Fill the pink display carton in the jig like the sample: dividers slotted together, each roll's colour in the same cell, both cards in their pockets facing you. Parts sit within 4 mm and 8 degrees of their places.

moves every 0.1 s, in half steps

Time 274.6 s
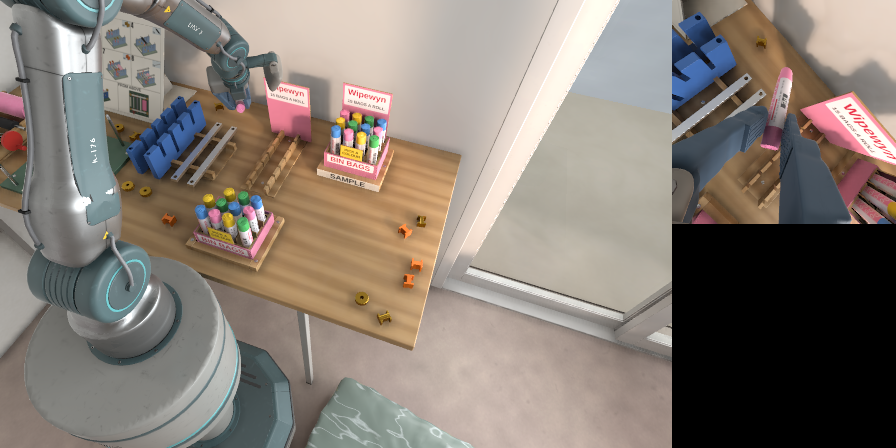C554 R446670471496590544598494521021e425552373

R491500434462492487500
R489500423456490485500
R489500414451490482500
R486498408446490479500
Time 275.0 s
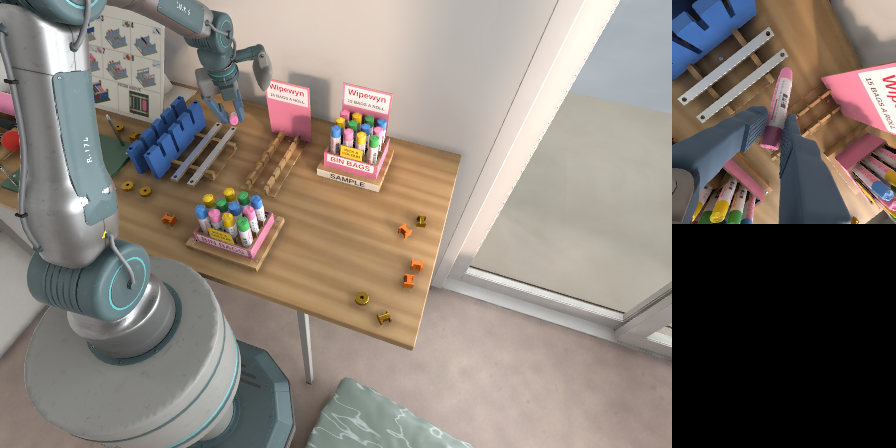C554 R444670456505599515595491529021e422551372

R485498403444488478500
R487498402444488479500
R487496402443488481500
R487494402443488482500
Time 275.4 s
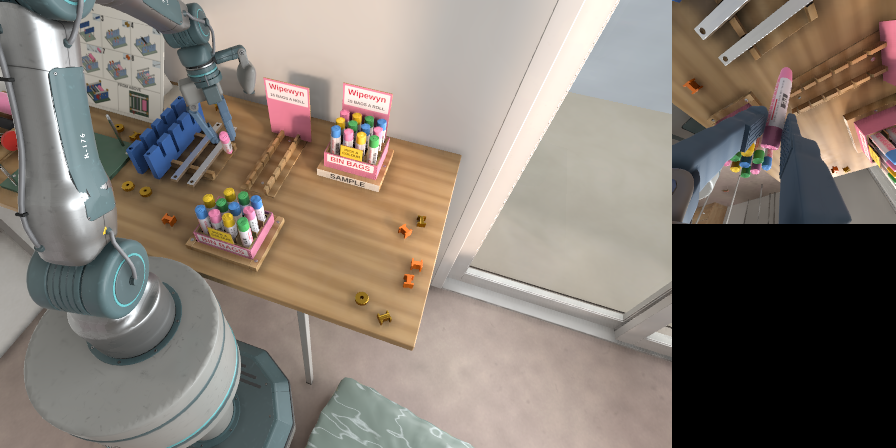C554 R441670436520595478591490541021e417552375

R485494402443488480500
R485494406445488482500
R486492413449490482500
R489494434460494486500
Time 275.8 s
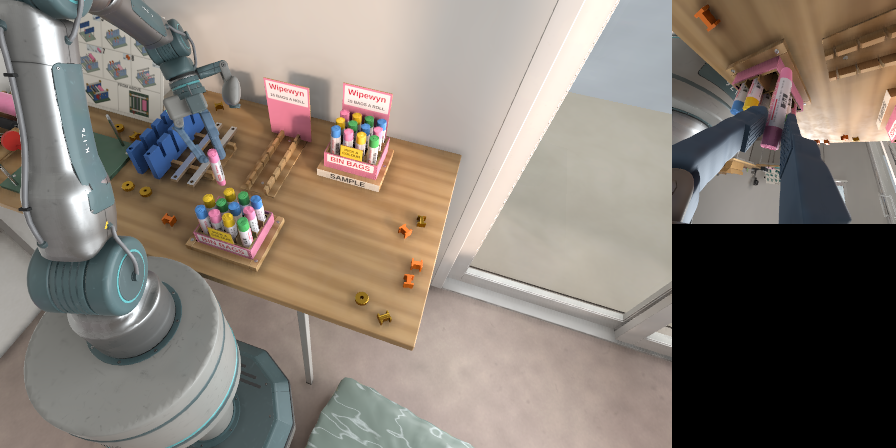C554 R439669418536577447586495551021e413555382

R493494455473496492500
R495496476
hold
R500500496497500501500
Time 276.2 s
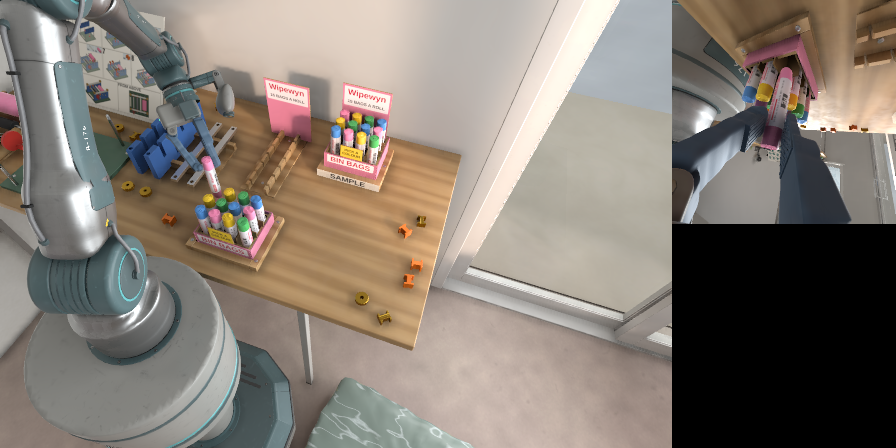C554 R438668412540568439585498553021e411557384

hold
hold
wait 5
R502498497
hold
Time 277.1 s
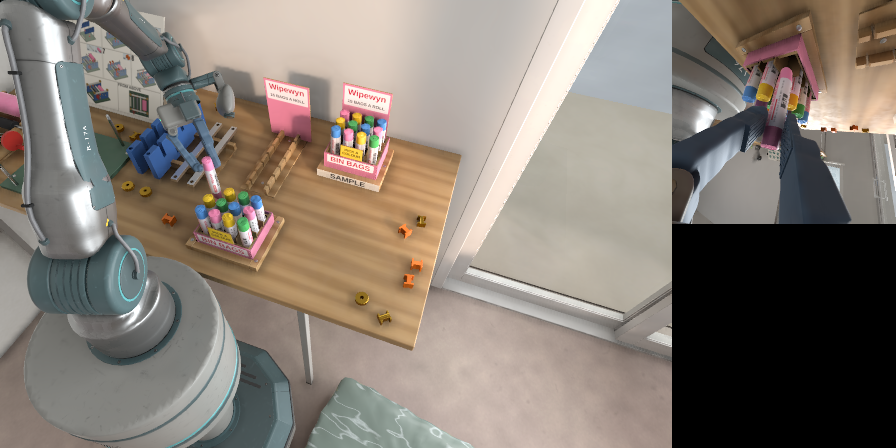C554 R438669412540568438585499553021e411558385

hold
R499498497
hold
R502500492
R506504487503500499500
R506508487
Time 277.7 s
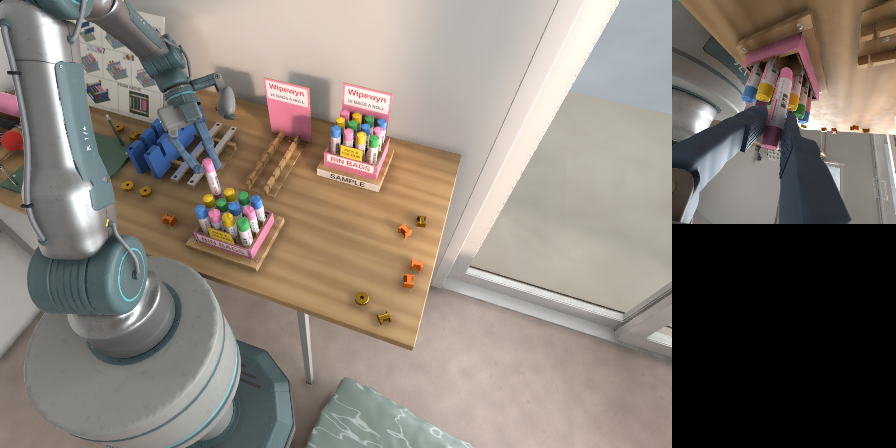C554 R438669411540568439585498553021e411557384

R503512490
R502520497498500499500
R501526498497500498500
R498532499497500498500
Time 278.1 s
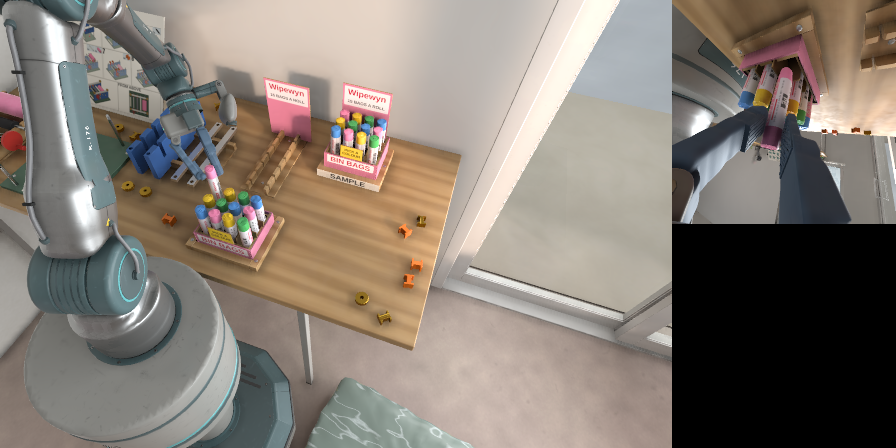C554 R439674410541567438585498553021e411559387

R498538499497500498500
R501540498
R502540497502500501500
R501534494505500503500
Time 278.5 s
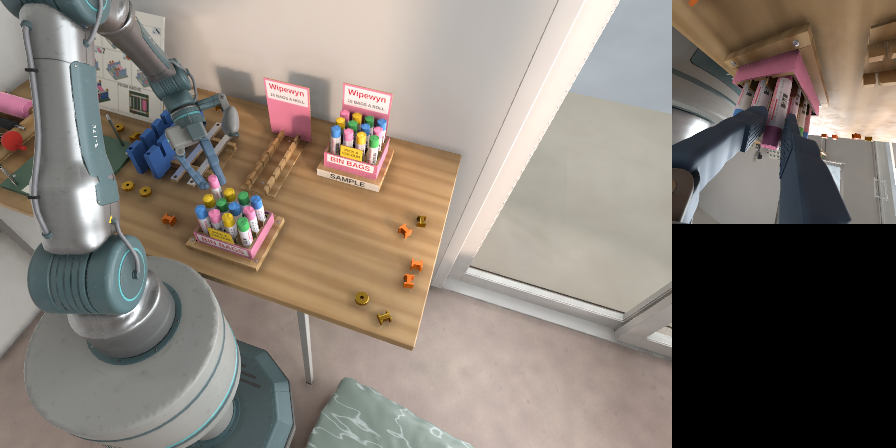C554 R439682410541566437585498553021e411564394

R502528492507500504500
R503518495507500504500
R502510497505500503500
R501504498
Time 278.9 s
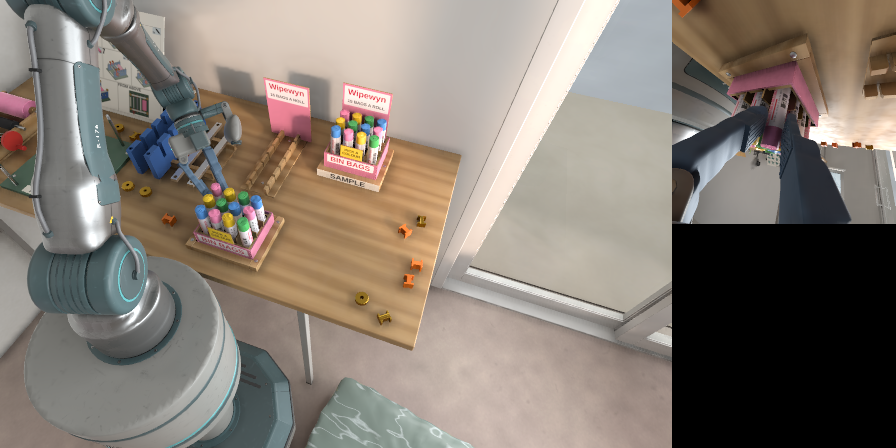C554 R439687409540569440585498553021e412564394

hold
hold
hold
R500498496500500500509
hold
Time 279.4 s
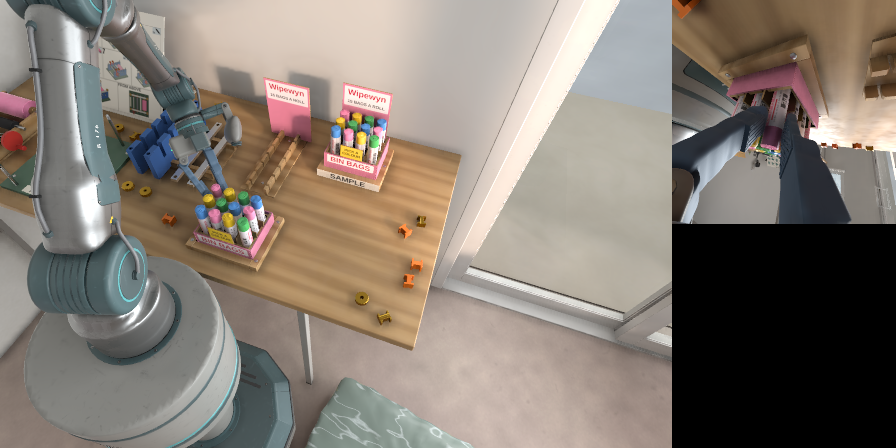C554 R439688409540569440585498553021e412565394

R501498498
hold
hold
hold
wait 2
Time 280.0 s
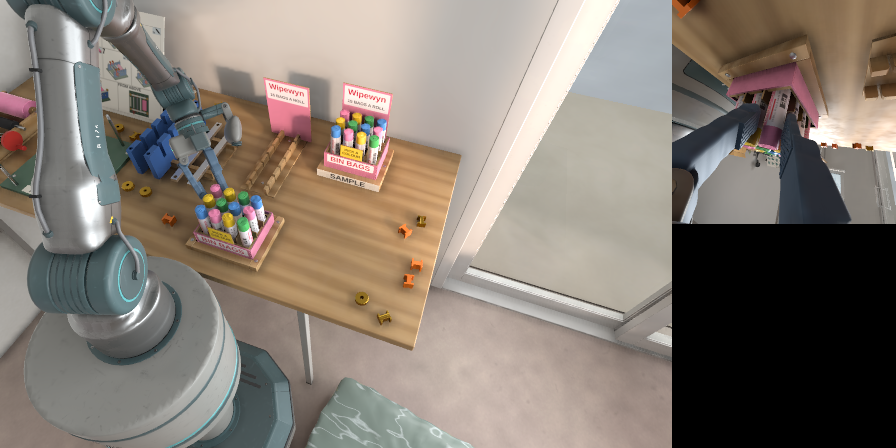C554 R439688409540569440585498553030e412565394

R500494500
R497490505
R493480515
R492468525502498501500
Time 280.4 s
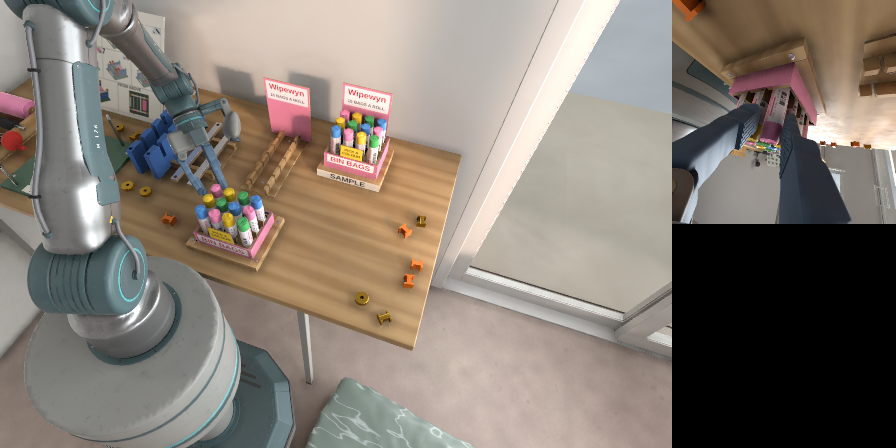C554 R438685412540569440585498553030e412564394

R497456540504496505500
R507450554506492509500
R527454569512484515500
R542460581517478521479
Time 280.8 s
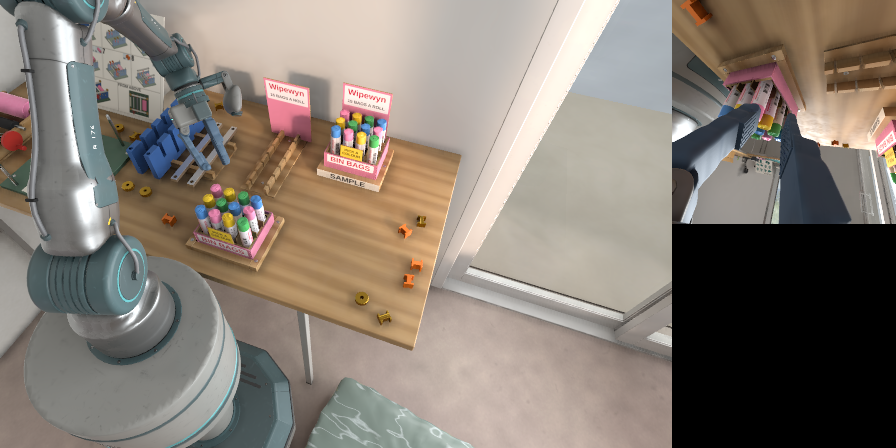C554 R441675425538577448580501560030e413561390

R551462589521474525500
R555464594524474525500
R556464595524474525500
R554466595522472526500
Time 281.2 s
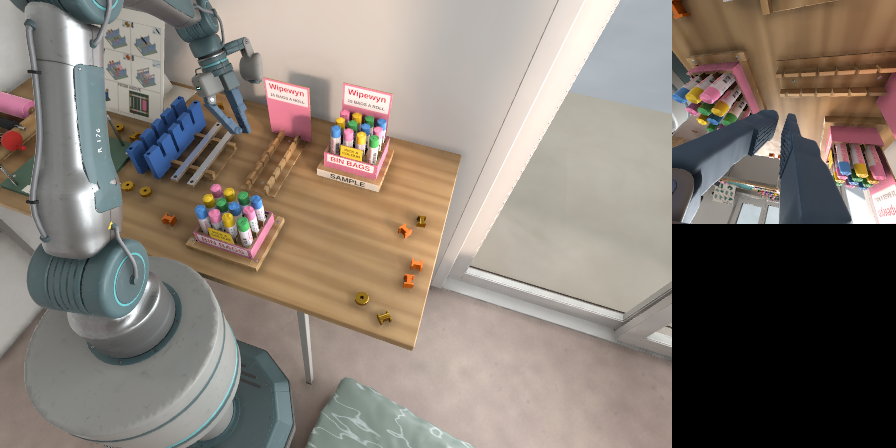C554 R452668445530590468566505575009e419559387

R554464597523472525500
R553464596523472525500
R554464595523472525500
R552466595524474525500
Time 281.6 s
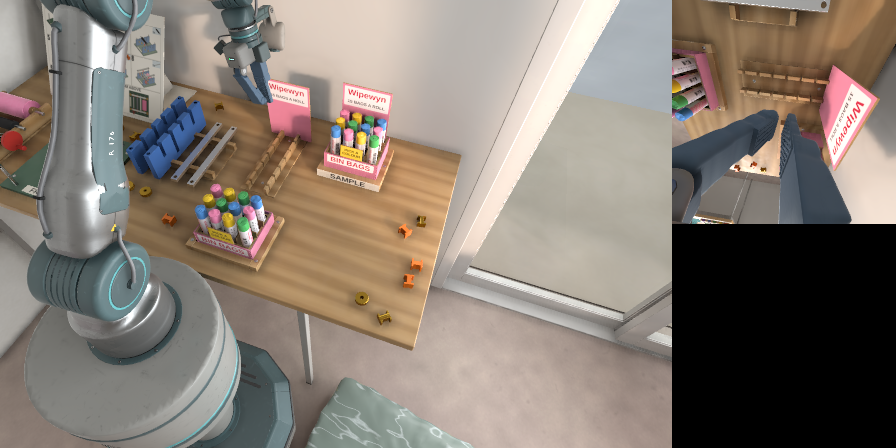C554 R464661465517598487549503587009e427561388

R550468594524474525500
R546474587521476523500
R535482565517482518500
R522490543512488512500
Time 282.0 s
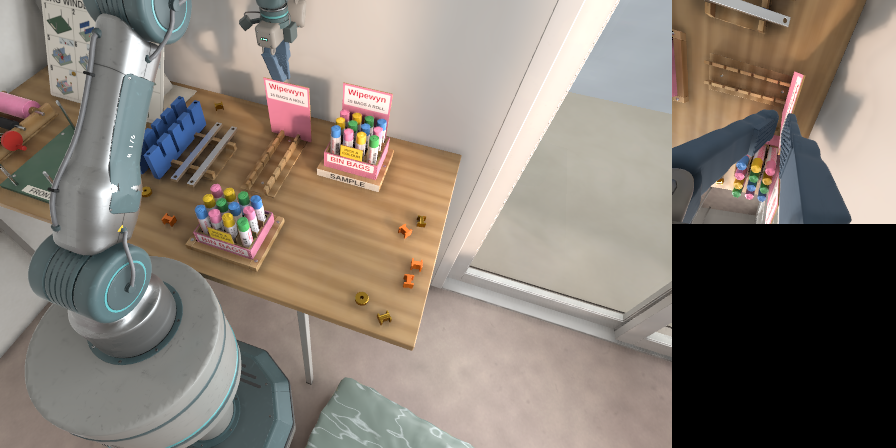C554 R473656482502600501535498594009e436569394

R510492520
R501496504503498501500
R497498499
hold
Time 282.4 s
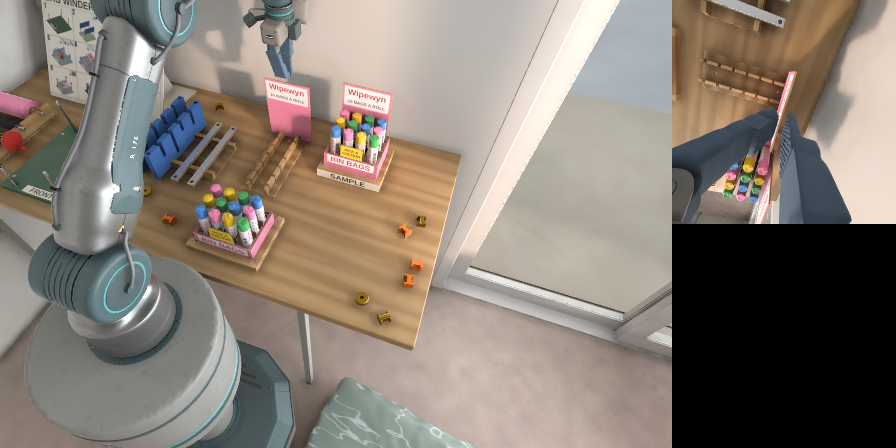C554 R473655484501600503533497594009e438570395

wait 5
R497496499
hold
hold
hold
R499508498
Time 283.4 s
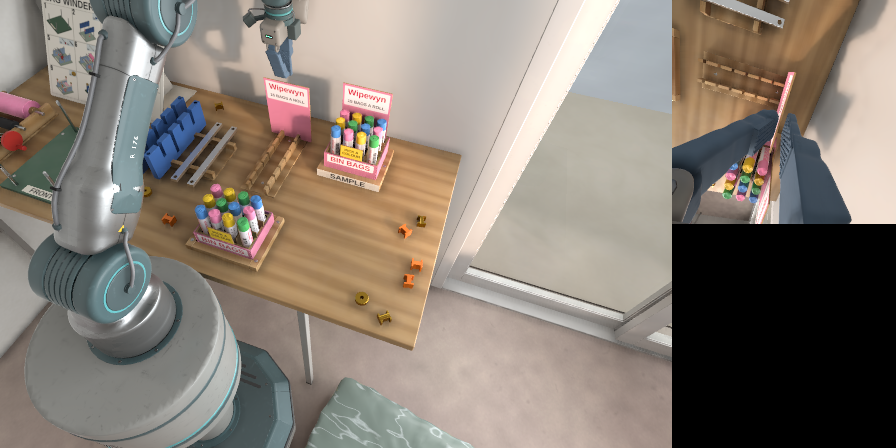C554 R473655484501600503534497594009e438570395

R499520498
R501532497
R501538497
R499540498
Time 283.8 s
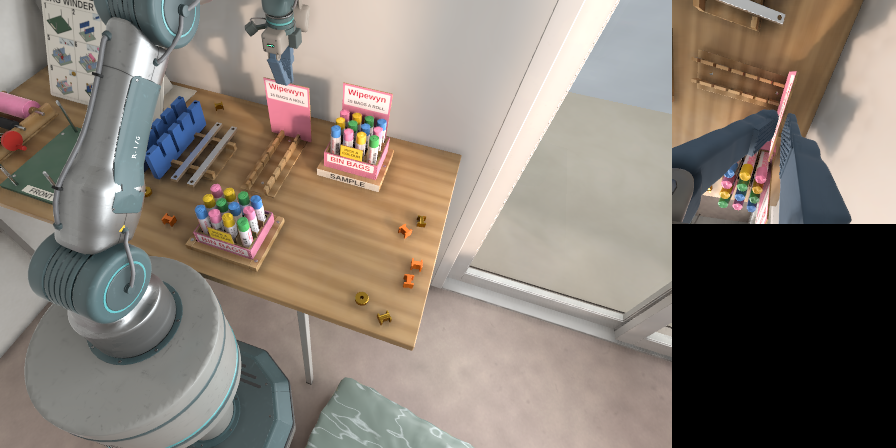C554 R473662484501600503534497594009e438572396

R499536496
R499524496
R498512494
hold
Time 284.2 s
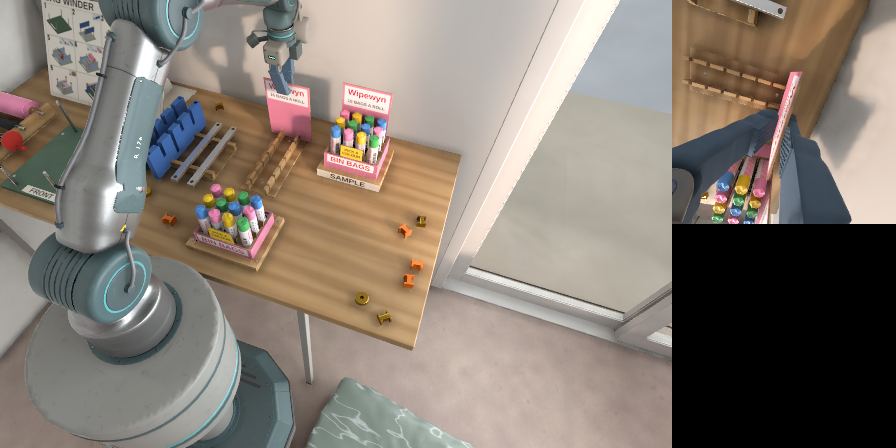C554 R473668483501600503534497594009e439573398

hold
hold
R499498498500500500491
hold
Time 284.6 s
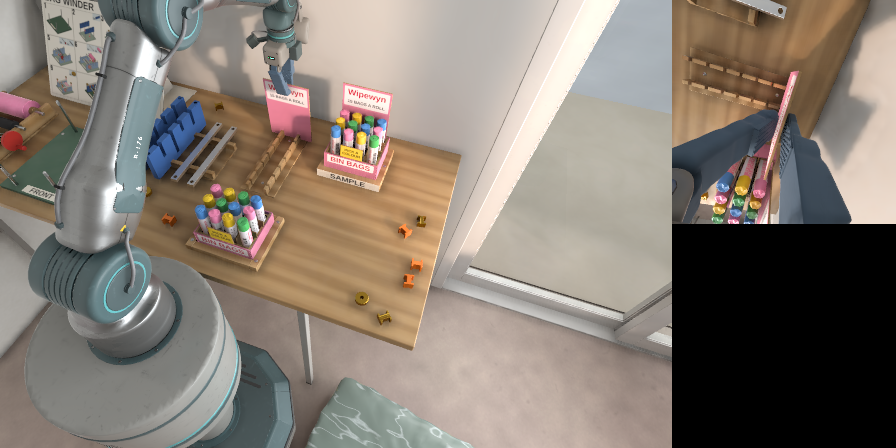C554 R473668483501600503534497594009e439573398

hold
hold
hold
hold
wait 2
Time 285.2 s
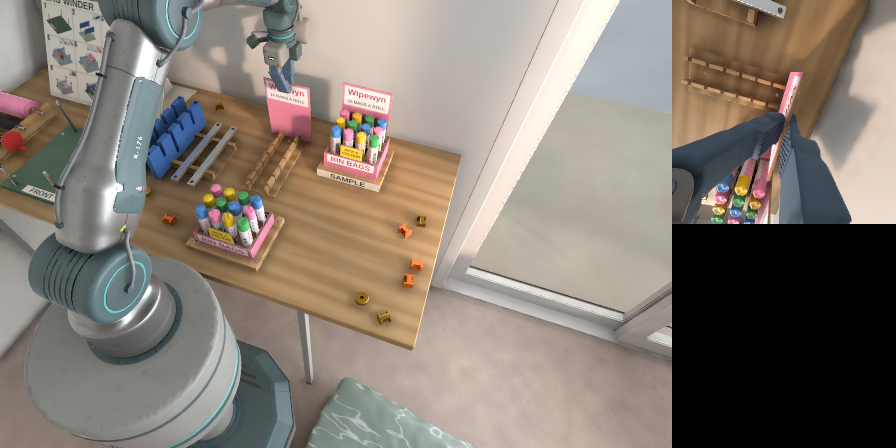C554 R473668483501600503534496594002e439573397

R499486498
R499472496
R498450494
R497434491
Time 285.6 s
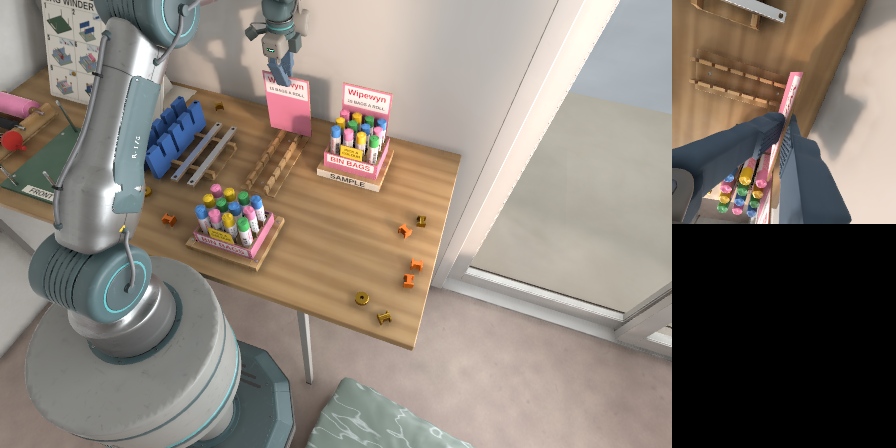C554 R473661483501600503534496594002e438571396

R492434471
R486444448501500502500
R479466416499500504500
R473484395499500504500
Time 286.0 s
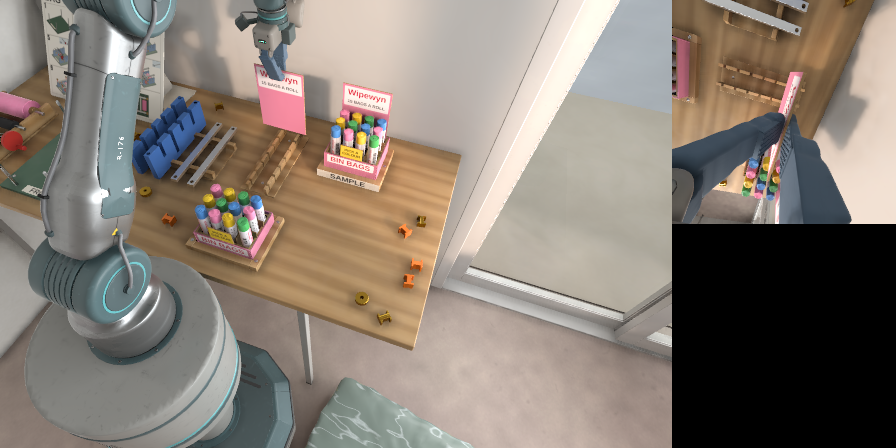C554 R470652470499600504534497594002e435562386

R469496384499500504500
R468496380498500505500
R468498380498500507500
R470498379498500507500
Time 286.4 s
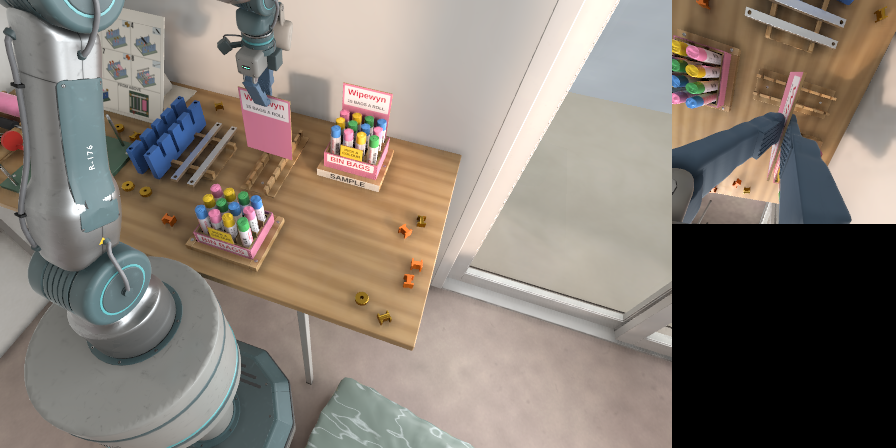C554 R463652445496600504534497594002e429550367

R469498379498500505500
R470498381498500505500
R469498384498500505500
R470498392498500505500
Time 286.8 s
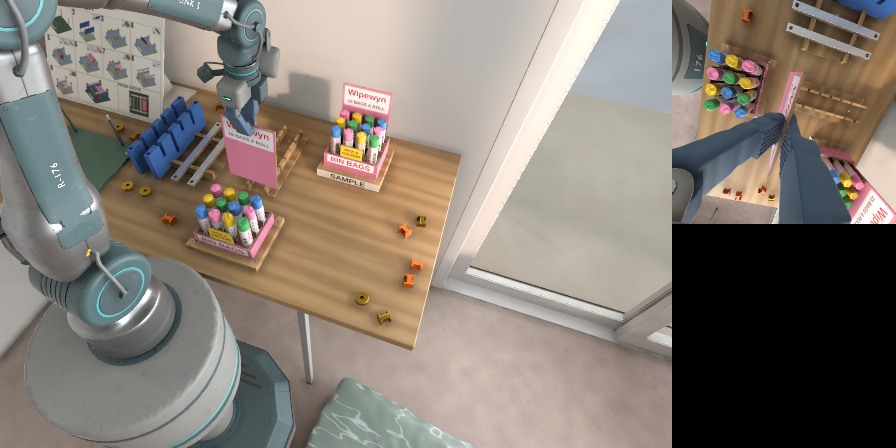C554 R457652420492600504534499594002e422543347

R474500410
R479502431
R487502458
R494502477
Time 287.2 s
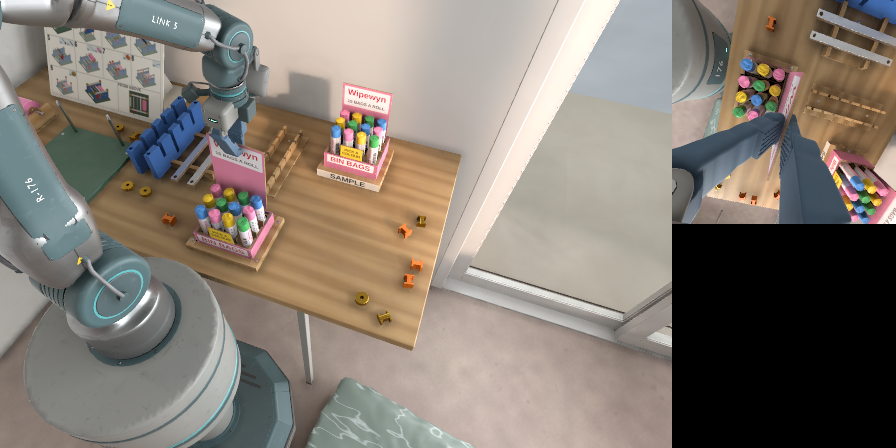C554 R453653408491600504534500594001e416541336

R497500491
R499498496
hold
R499498498501500502500
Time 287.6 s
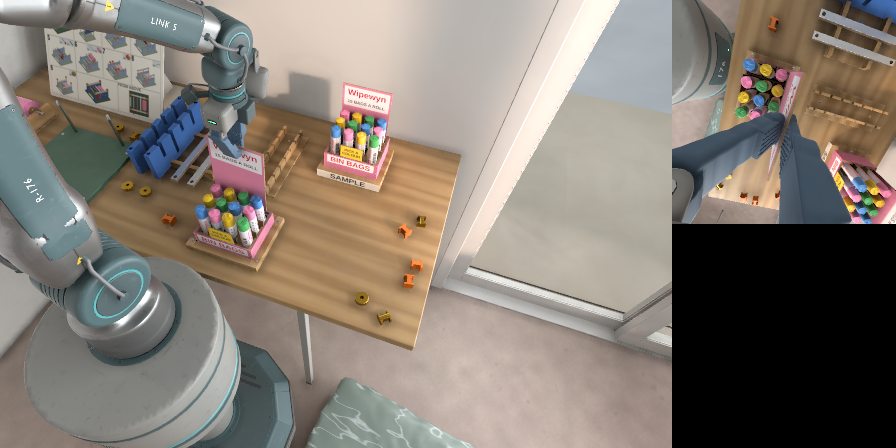C554 R453653407491600503534500594001e415541336

hold
hold
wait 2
R497502499
R497506499
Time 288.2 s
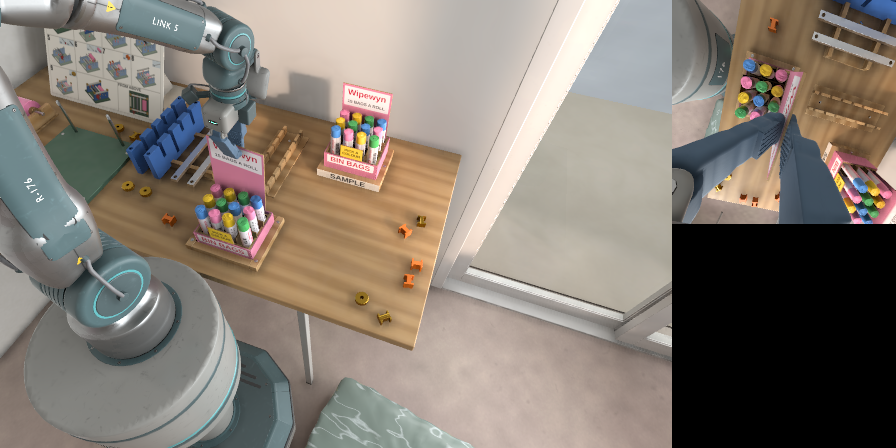C554 R453653407490599503534500594001e416541336

R497508499499498498500
R497508499
R497506499
R499506498
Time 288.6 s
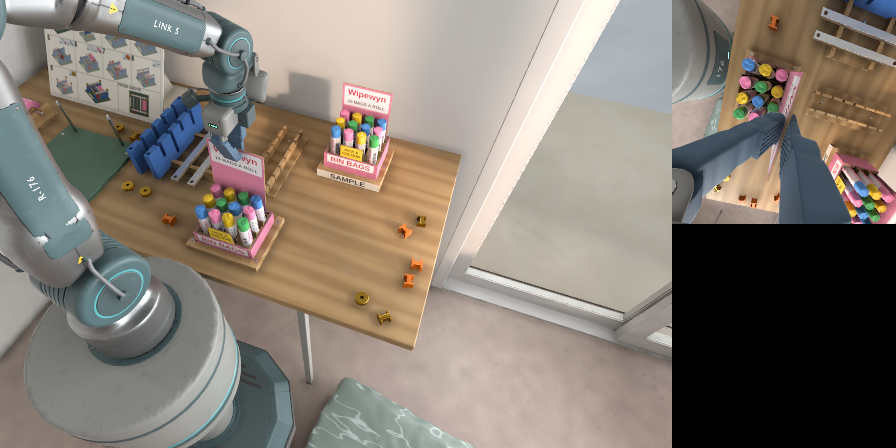C554 R453655407491600503533500594001e416541337

R499504498
R500502500
R501500502
R501502502
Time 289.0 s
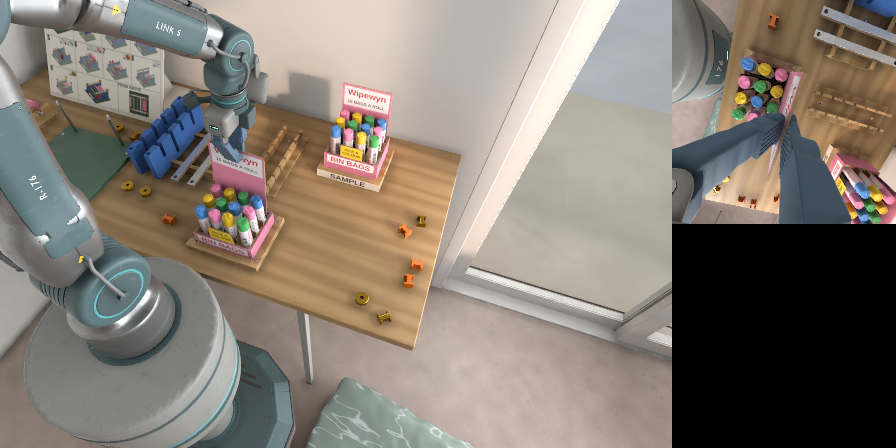C554 R453656408491600503533500594001e417541338

R500506500
R499506498
R501504497
R503500497
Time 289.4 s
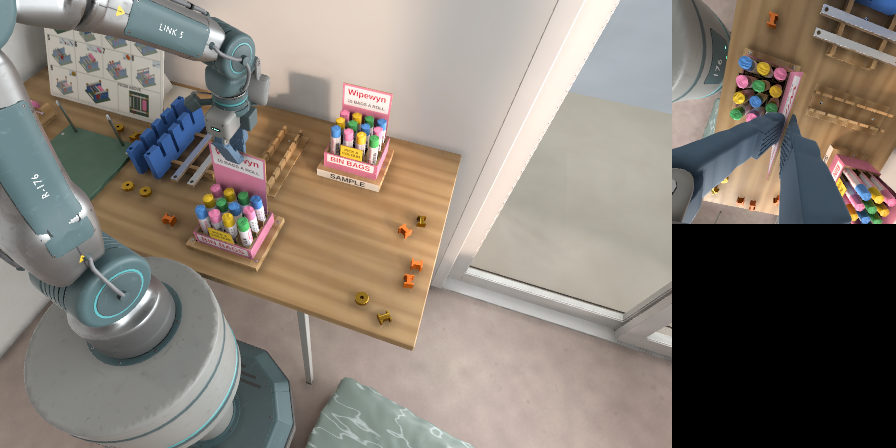C554 R453658408491600503533500594001e417541339

R505500496
R502500495
R497504497501500497500
R494506500501500496500
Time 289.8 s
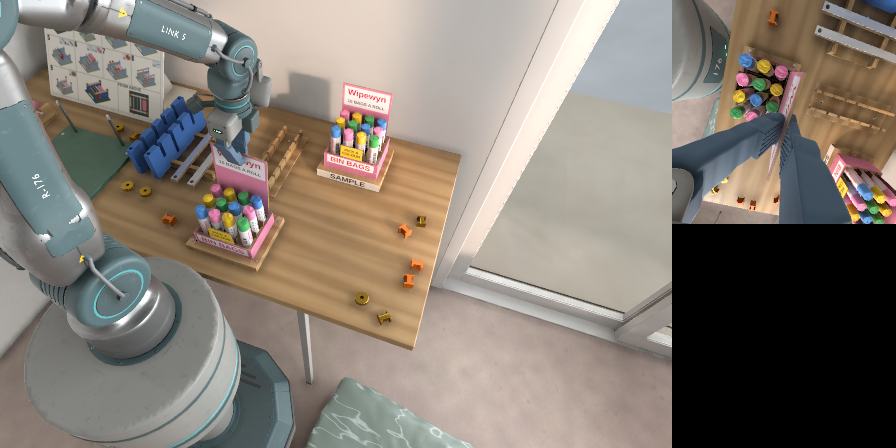C554 R454659407492600503533500594001e417541339

R494508500498500494500
R494508500
R494508500499500496500
R492506501499500496500
